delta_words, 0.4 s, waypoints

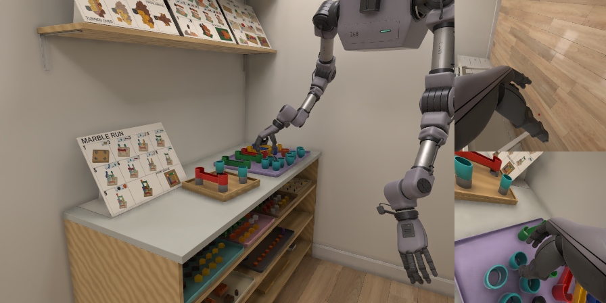R 196 391 1574, 0 100 0, -100 0 2, 49, tips 15 15 125, 23 79 126, 5 79 125, -11 40 66, -27 37 59. L 575 563 848, 54 84 -4, 53 -31 79, 96, tips 15 12 123, 26 -105 124, 5 -106 125, -16 -106 122, -40 -102 103. Base. Camera 1224, 0 24 97, 100 0 0

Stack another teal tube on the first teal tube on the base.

R left 2 down 34 away 1 tipaway 0 close 1t500500500i500500500m500499500r500500500l500500500 L right 0 B500500500
